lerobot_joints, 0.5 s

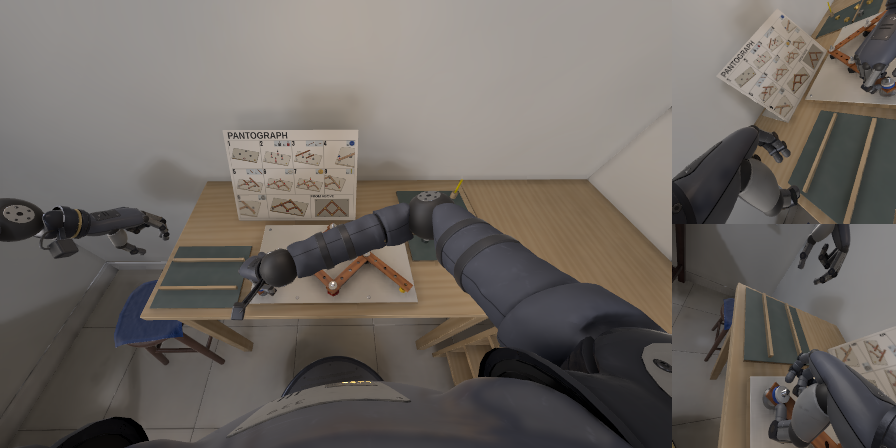R joints 67 5 -103 101 31 -60 63, 389 157 48, -1 0 -100, 65 76 0, 19, tips 16 23 107, 17 70 108, 7 43 74, -10 41 65, -22 39 59. L joints 97 81 -114 95 115 -42 -43, 502 413 151, 0 0 -100, -74 68 0, 41, tips 15 -19 124, 24 -75 125, 6 -75 125, -10 -40 65, -21 -39 59. Torso joints 737. Base. Head -9 53. Camera 124 -11 640, 60 -9 -80, -15 -99 0
{"right_j1.pos": 66.6, "right_j2.pos": 5.1, "right_j3.pos": -102.9, "right_j4.pos": 100.9, "right_j5.pos": 31.4, "right_j6.pos": -59.9, "right_j7.pos": 62.8, "right_grip.pos": 20, "right_thumb_x.pos": 16.5, "right_thumb_y.pos": 23.0, "right_thumb_z.pos": 106.6, "right_index_x.pos": 17.1, "right_index_y.pos": 70.4, "right_index_z.pos": 107.9, "right_middle_x.pos": 6.6, "right_middle_y.pos": 43.3, "right_middle_z.pos": 74.1, "right_ring_x.pos": -10.1, "right_ring_y.pos": 40.7, "right_ring_z.pos": 65.5, "right_little_x.pos": -21.9, "right_little_y.pos": 39.4, "right_little_z.pos": 59.0, "left_j1.pos": 96.8, "left_j2.pos": 80.6, "left_j3.pos": -113.9, "left_j4.pos": 94.9, "left_j5.pos": 115.2, "left_j6.pos": -42.1, "left_j7.pos": -42.8, "left_grip.pos": 43, "left_thumb_x.pos": 14.9, "left_thumb_y.pos": -18.9, "left_thumb_z.pos": 123.9, "left_index_x.pos": 23.8, "left_index_y.pos": -75.1, "left_index_z.pos": 125.3, "left_middle_x.pos": 6.4, "left_middle_y.pos": -74.9, "left_middle_z.pos": 125.2, "left_ring_x.pos": -9.5, "left_ring_y.pos": -40.3, "left_ring_z.pos": 65.4, "left_little_x.pos": -21.1, "left_little_y.pos": -38.8, "left_little_z.pos": 59.4, "t1.pos": 737.0, "forward.pos": 0.0, "left.pos": 0.0, "turn_left.pos": 0.0, "pan.pos": -8.5, "tilt.pos": 52.7}

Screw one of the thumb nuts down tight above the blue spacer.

{"right_j1.pos": 70.9, "right_j2.pos": 5.5, "right_j3.pos": -100.5, "right_j4.pos": 104.9, "right_j5.pos": 36.0, "right_j6.pos": -63.2, "right_j7.pos": 62.9, "right_grip.pos": 20, "right_thumb_x.pos": 16.4, "right_thumb_y.pos": 22.9, "right_thumb_z.pos": 106.6, "right_index_x.pos": 17.0, "right_index_y.pos": 70.5, "right_index_z.pos": 107.8, "right_middle_x.pos": 6.6, "right_middle_y.pos": 43.3, "right_middle_z.pos": 74.4, "right_ring_x.pos": -10.1, "right_ring_y.pos": 40.6, "right_ring_z.pos": 65.2, "right_little_x.pos": -20.8, "right_little_y.pos": 39.5, "right_little_z.pos": 59.2, "left_j1.pos": 96.8, "left_j2.pos": 80.6, "left_j3.pos": -113.9, "left_j4.pos": 94.9, "left_j5.pos": 115.2, "left_j6.pos": -42.1, "left_j7.pos": -42.7, "left_grip.pos": 43, "left_thumb_x.pos": 15.0, "left_thumb_y.pos": -18.7, "left_thumb_z.pos": 123.9, "left_index_x.pos": 23.8, "left_index_y.pos": -75.4, "left_index_z.pos": 125.2, "left_middle_x.pos": 6.4, "left_middle_y.pos": -75.0, "left_middle_z.pos": 125.1, "left_ring_x.pos": -9.6, "left_ring_y.pos": -40.3, "left_ring_z.pos": 65.2, "left_little_x.pos": -21.4, "left_little_y.pos": -39.5, "left_little_z.pos": 58.7, "t1.pos": 736.9, "forward.pos": 0.0, "left.pos": 0.0, "turn_left.pos": 0.0, "pan.pos": -8.5, "tilt.pos": 52.7}
